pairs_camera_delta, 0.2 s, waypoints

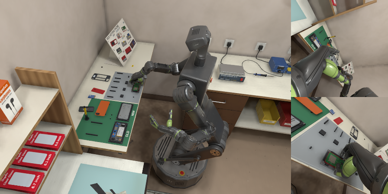R -76 -94 1754, -2 72 70, -98 -14 11, 15, tips 17 25 107, 17 68 108, 6 43 74, -10 40 66, -21 39 60. L 89 96 1228, -18 -86 48, 95 -28 -14, 96, tips 15 12 123, 21 -106 124, 4 -106 125, -13 -107 122, -28 -104 102. Base. Camera 1193, 2 -71 -70

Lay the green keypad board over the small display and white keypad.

R: position x=+1 y=-4 z=+3 grip=+1 thumb thumb_x=+0 thumb_y=+0 thumb_z=+0 index index_x=+0 index_y=+0 index_z=+0 middle middle_x=+0 middle_y=+0 middle_z=+0 ring ring_x=+0 ring_y=+0 ring_z=+0 little little_x=+0 little_y=+0 little_z=+0 | L: position x=+0 y=+0 z=+0 thumb thumb_x=+0 thumb_y=+0 thumb_z=+0 index index_x=+0 index_y=+0 index_z=+0 middle middle_x=+0 middle_y=+0 middle_z=+0 | base forward=+0 left=+0 turn_left=+0.0
